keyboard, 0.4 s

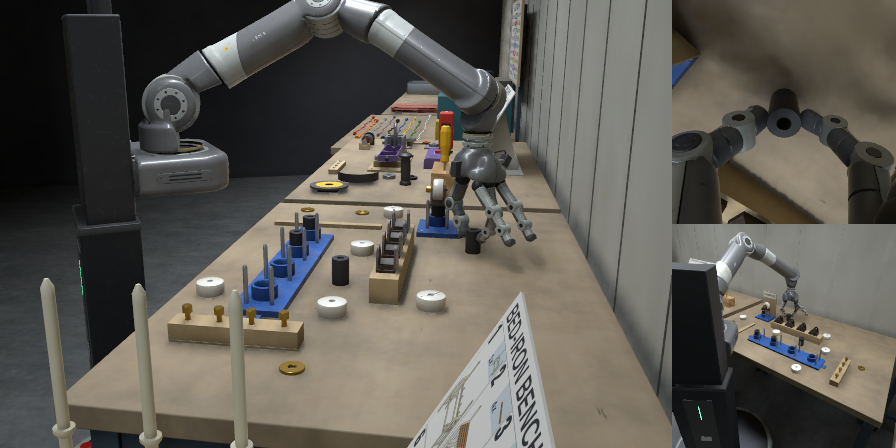R 285 394 1404, 0 100 0, 57 0 -82, 28, tips 0 -27 176, 30 124 157, 0 24 178, -30 124 157. Base. Camera 443, 0 26 97, 100 1 0

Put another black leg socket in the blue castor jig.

> a6 r21 s2 e1 x18 thumb 0 15 -6 index 0 -10 8 middle 0 -22 -11 ring 0 -10 8
